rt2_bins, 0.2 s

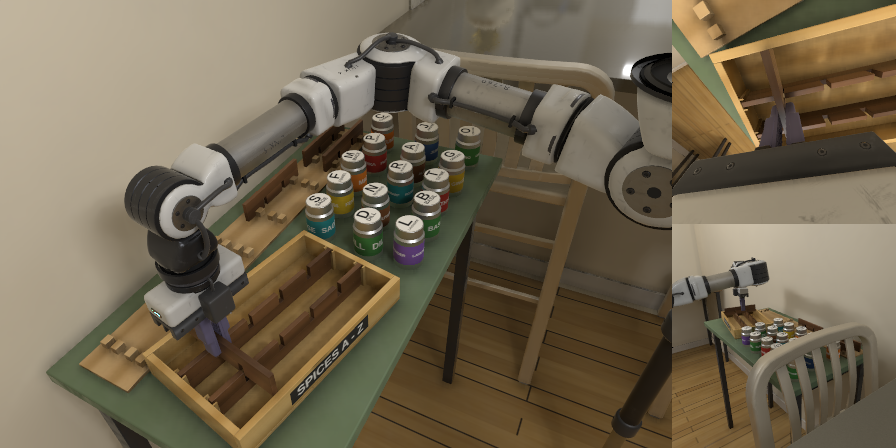R 674 318 69, -2 0 -100, -15 -99 1, 7. Base. Camera 297 578 585, 44 -65 -62, -86 -51 -7

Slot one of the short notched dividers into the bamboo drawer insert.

0 128 128 124 127 126 128 254 128 128 128
